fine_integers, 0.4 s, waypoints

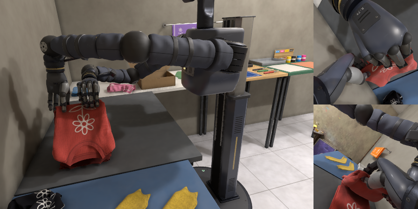R 547 114 186, 0 65 -76, -1 76 65, 3, tips 17 42 123, 23 60 127, 5 59 127, -13 51 122, -28 52 109. L 659 121 185, 6 64 -76, -7 76 64, 1, tips 18 -43 122, 20 -61 126, 5 -58 125, -13 -52 121, -28 -54 109. Base. Camera 484 847 457, -21 -90 -38, -97 25 -5
54748,11434,18600,-209,29478,10812,301,1660,4157,12304,2277,5978,12676,481,5938,12679,-1294,5079,12205,-2778,5221,10949,65888,12112,18525,-669,28795,10506,143,1823,-4303,12241,1951,-6077,12612,458,-5815,12499,-1301,-5216,12138,-2807,-5413,10943,0,0,0

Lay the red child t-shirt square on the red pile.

54761,6584,13130,-202,29499,10804,0,2123,7862,10115,1913,3230,11377,439,4529,11909,-1177,4518,11934,-2770,5212,10947,65991,7307,13077,-588,28701,10458,0,2108,-7708,10125,1967,-3436,11426,448,-4710,11971,-1291,-5159,12114,-2801,-5409,10944,-6,-1,-4
